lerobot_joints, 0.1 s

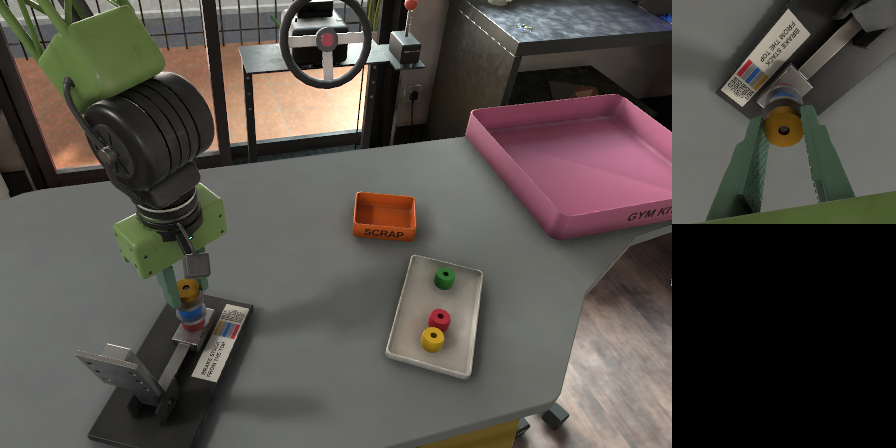R joints 4 50 90 0 40 -168, 948 -65 93, 0 0 -100, -28 -96 0, 29. Torso joints 723. Base. Camera 1290 -365 613, -31 67 -67, 88 47 5
{"j1.pos": 4.2, "j2.pos": 49.7, "j3.pos": 89.8, "j4.pos": 0.1, "j5.pos": 40.5, "j6.pos": -168.1, "grip.pos": 28, "t1.pos": 722.8, "forward.pos": 0.0, "left.pos": 0.0, "turn_left.pos": 0.0}

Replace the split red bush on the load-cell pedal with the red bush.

{"j1.pos": 4.2, "j2.pos": 49.5, "j3.pos": 89.8, "j4.pos": 0.1, "j5.pos": 40.6, "j6.pos": -168.9, "grip.pos": 0, "t1.pos": 723.1, "forward.pos": 0.0, "left.pos": 0.1, "turn_left.pos": 0.0}
